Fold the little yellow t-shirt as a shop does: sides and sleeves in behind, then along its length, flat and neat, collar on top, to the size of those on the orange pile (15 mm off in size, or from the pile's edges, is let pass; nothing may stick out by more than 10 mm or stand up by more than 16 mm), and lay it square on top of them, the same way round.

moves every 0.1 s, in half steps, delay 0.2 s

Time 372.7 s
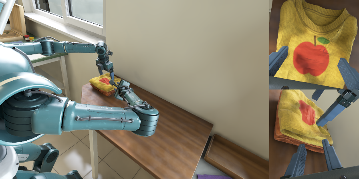C534 R488633452469538587532418547032e516585336 L464633475512598516580500440096e383583459

L479494470500500500496
L487500482
hold
L499500499
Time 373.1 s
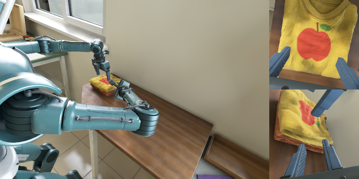C534 R488633452469538587532418547032e516585336 L460630469513598517580500440090e379583461

hold
L499500496499500501500
L494504487494498505503
L489508475490498509500
L486512475
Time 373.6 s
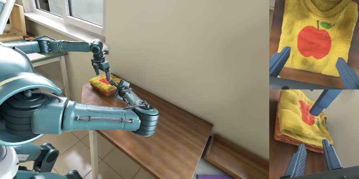C534 R488633452469538587532418547032e516585336 L460631468512598516580500440090e379583461

L490518482497500503500
L493526493
L497530497
L500520500
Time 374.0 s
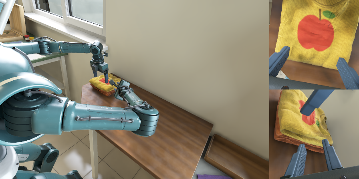C534 R488633452469538587532418547032e516585336 L457634464508599512580501440093e378586460

hold
hold
L500500500
hold
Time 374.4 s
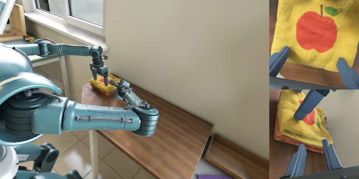C534 R488633452469538587532418547032e516585336 L457637464508599512580501440093e378587460

L499504501
L499510501
L499512501499500499500
L501512501
L500512500500500500497
